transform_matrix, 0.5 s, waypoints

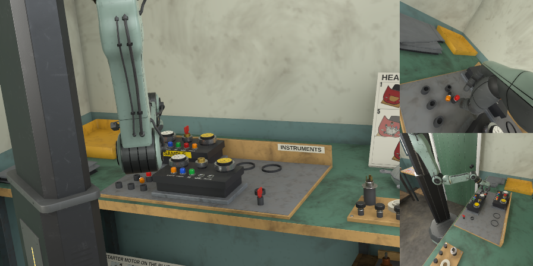R 331 502 88, 6 13 -99, 44 89 14, 11, tips 19 35 148, 20 78 150, 8 52 90, -13 48 80. Base. Camera -476 -1279 747, 47 83 -29, 85 -51 -9
matrix: -0.897 0.438 0.064 0.331 0.442 0.887 0.129 0.502 -0.001 0.144 -0.990 0.088; gripper: 0.011; thumb: 0.019 0.035 0.148; index: 0.020 0.078 0.150; middle: 0.008 0.052 0.090; ring: -0.013 0.048 0.080
base: 0.000 0.000 0.000

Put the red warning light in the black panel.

matrix: -0.897 0.443 0.003 0.333 0.443 0.897 0.001 0.511 -0.002 0.002 -1.000 0.053; gripper: 0.009; thumb: 0.019 0.038 0.148; index: 0.021 0.075 0.150
